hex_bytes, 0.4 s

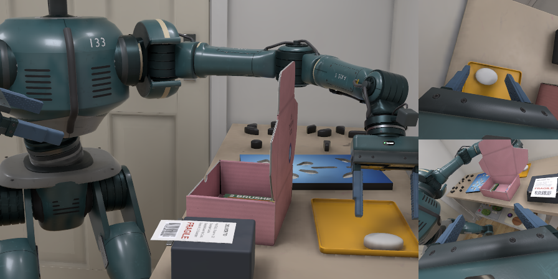R -257 195 921, 76 38 52, 47 23 -85, 110. L 288 344 923, -6 87 -50, -99 0 12, 78. Base. Camera 411, 0 24 97, 100 0 0

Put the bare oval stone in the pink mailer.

80080080080080080000073180C9647F0800817499800800800
